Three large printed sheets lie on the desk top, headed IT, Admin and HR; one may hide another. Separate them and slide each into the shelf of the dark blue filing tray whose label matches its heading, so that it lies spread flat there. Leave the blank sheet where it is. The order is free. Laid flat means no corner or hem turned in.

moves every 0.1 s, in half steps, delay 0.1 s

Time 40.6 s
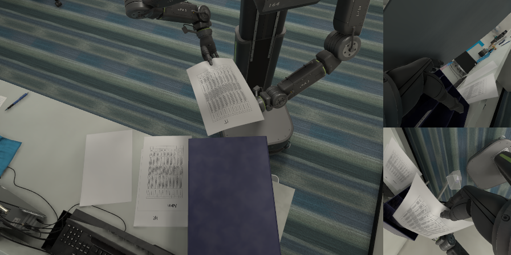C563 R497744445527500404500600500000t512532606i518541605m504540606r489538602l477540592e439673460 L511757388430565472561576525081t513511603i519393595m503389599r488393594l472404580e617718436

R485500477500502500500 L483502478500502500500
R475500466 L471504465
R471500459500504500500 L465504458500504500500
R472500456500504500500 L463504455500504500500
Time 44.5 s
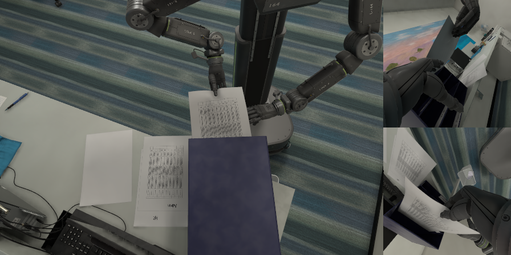C563 R501743405507500400500600500000t512532606i518541605m504540606r489538602l477540592e441679452 L536766391434569469567572518081t513511603i519393595m503389599r488393594l472404580e639717441

R521506431500506500500 L623510568516476506500
R520506429 L590508550512482505500
R518506428500504500500 L553506530
R516508422500504500500
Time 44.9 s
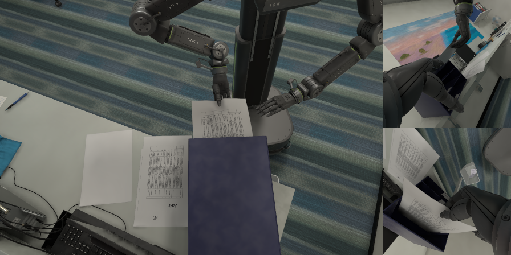C563 R504744396504500400500600500000t512532606i518541605m504540606r489538602l477540592e443683450 L552768400436570467562572531081t513511603i519393595m503389599r488393594l472404580e649717454

R511510419
R510510416500504500500
R510510416
R510510416
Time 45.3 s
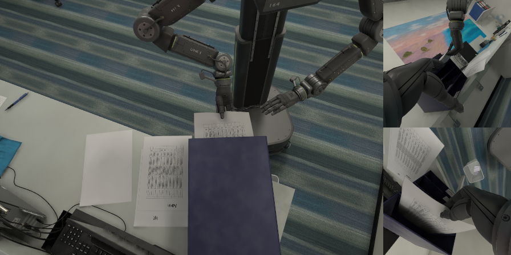C563 R506746381502500400500600500000t512532606i518541605m504540606r489538602l477540592e447690446 L555768401436569466561572533081t513511603i519393595m503389599r488393594l472404580e651717456

R513510417500502500500
R511510417 L501498502
R512508421500504500500
R507504441
